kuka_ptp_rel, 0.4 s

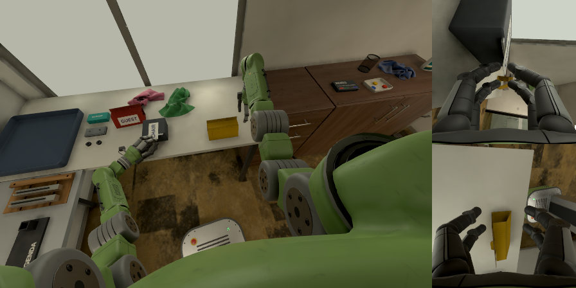R joints 15 34 43 21 127 137 -61, 595 -343 126, -17 2 -99, -98 11 17, 74, tips 18 -47 147, 18 44 147, -18 44 147, -18 -44 147. L joints 22 -4 45 31 111 -86 100, 611 152 76, 60 -78 -15, 9 -12 99, 10, tips 18 13 147, 18 -14 147, -18 -13 147, -18 15 146. Torso joints 725. Base. Head -18 58. Camera 100 -21 757, 50 -16 -85, -30 -95 0

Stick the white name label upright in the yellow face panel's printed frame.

R: PTP_REL {A1 0.00, A2 0.08, A3 -0.11, A4 -0.01, A5 0.04, A6 -0.05, A7 0.03}
R: GRIP(70.3)
R: SET_thumb({thumb_x 0.0, thumb_y 7.9, thumb_z 0.0})
R: SET_index({index_x 0.0, index_y 0.8, index_z 0.0})
R: SET_middle({middle_x 0.0, middle_y 0.6, middle_z 0.0})
L: PTP_REL {A1 -0.13, A2 0.28, A3 -0.17, A4 -0.15, A5 -0.02, A6 0.16, A7 -0.09}
L: GRIP(0.0)
L: SET_thumb({thumb_x 0.0, thumb_y -6.0, thumb_z 0.0})
L: SET_index({index_x 0.0, index_y 5.5, index_z 0.1})
L: SET_middle({middle_x 0.0, middle_y 5.4, middle_z 0.1})
L: SET_ring({ring_x 0.0, ring_y -5.3, ring_z 0.0})
